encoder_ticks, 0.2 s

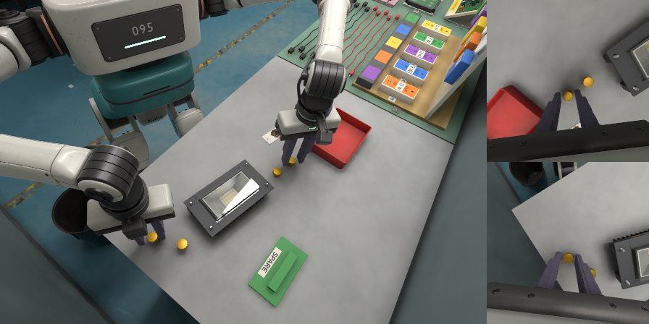R joints 104 33 -100 83 -78 89 -115, 523 -175 30, 0 0 -100, 27 96 0, 32. L joints 116 36 -117 87 -68 80 25, 516 214 30, 0 0 -100, -33 -95 0, 32. Torso joints 201. Base. Camera 763 -142 613, -43 34 -84, 53 85 7
3235,2418,908,2998,1163,3061,743,32,3367,2455,713,3036,1271,2963,2334,32,201,0,0,2048

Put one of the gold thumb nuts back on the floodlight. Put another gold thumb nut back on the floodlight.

3232,2418,908,2997,1161,3058,743,32,3364,2457,712,3039,1269,2959,2335,32,201,0,0,2048
